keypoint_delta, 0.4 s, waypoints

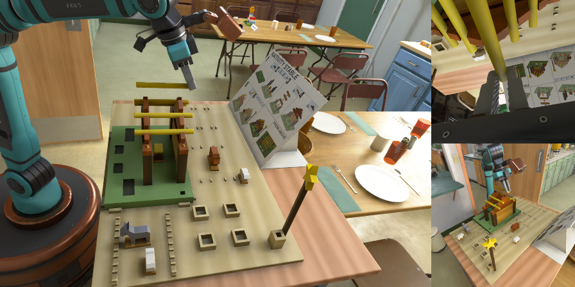R -20 325 682, 40 91 10, -22 -1 98, 13. Base. Camera 1530, 8 60 80, 99 -14 0

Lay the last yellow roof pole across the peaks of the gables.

R495517491497501511502501486 B500500500
